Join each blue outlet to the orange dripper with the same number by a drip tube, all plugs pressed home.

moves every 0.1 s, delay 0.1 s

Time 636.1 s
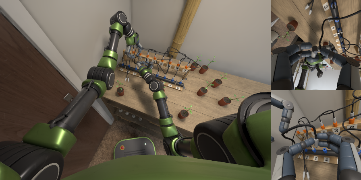C560 R518638392505521598594532489005t500489628i512510630m488512630e552655255 L500626392514591460586509551023t500521630i512481631m488481631e460596323

Li500499500
hold
hold
L499498499
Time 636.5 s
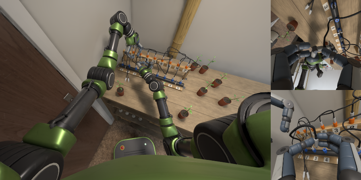C560 R518638392505521598594532489005t500489628i512510630m488512630e552655254 L500626392514591460586509551027t500523629i512478631m488479630e460596323

L498488503
L496477507
R498497499500500499500 L495466511
R498495501500501498500 L494462512
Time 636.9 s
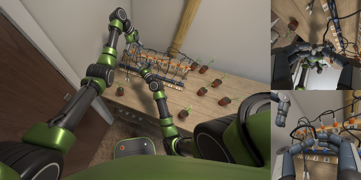C560 R518638392505521598594532489005t500489628i512510630m488512630e552655255 L499621394514591460586509551027t500523629i512478631m488479630e460593325

R496491504500502494500 L495466509
R496488508499504490500 L496474504
R496487513497508487500 L496480500
R498488518496512486500 L496481498
